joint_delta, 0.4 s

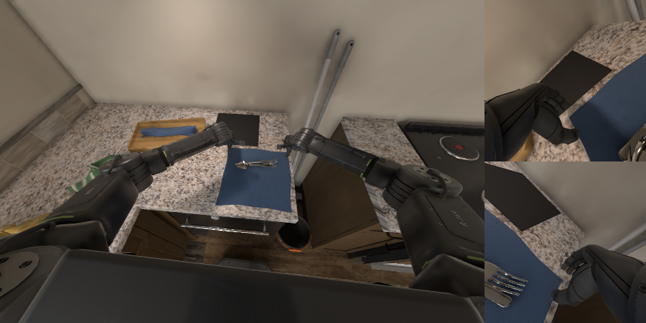R joints 63 34 -86 80 36 -52 61, 622 -150 961, 1 0 -100, 100 5 1, 38, tips 13 14 104, 18 65 105, 3 65 105, -10 65 103, -23 68 92. L joints 55 27 -73 78 27 -61 59, 622 111 962, 2 0 -100, -100 0 -2, 40, tips 13 -13 104, 18 -65 105, 3 -65 106, -10 -66 102, -23 -68 92. Torso joints 882. Base. Head 6 54. Camera 128 7 1542, 58 6 -81, 10 -100 0

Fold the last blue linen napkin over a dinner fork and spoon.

R473485498463483528503501t500499500i500499500m500500500r500500500l500500500 L478482495462477533507500t500500500i500500500m500500500r500500500l500500500 B500500500
